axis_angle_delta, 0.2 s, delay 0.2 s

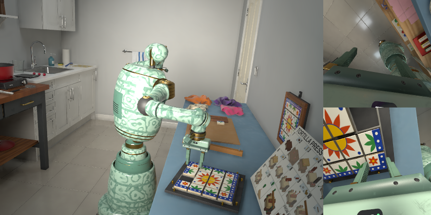R 8 -721 39, 0 1 -100, -65 76 1, 49. L 320 340 166, 0 0 -100, 0 -100 0, 110. Base. Camera -612 -1573 569, 44 86 -26, 90 -44 7

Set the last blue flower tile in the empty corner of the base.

right position: 0.0 0.0 0.0; gripper: 6.4
left position: 0.0 0.0 0.0
base: 0.0 0.0 0.0
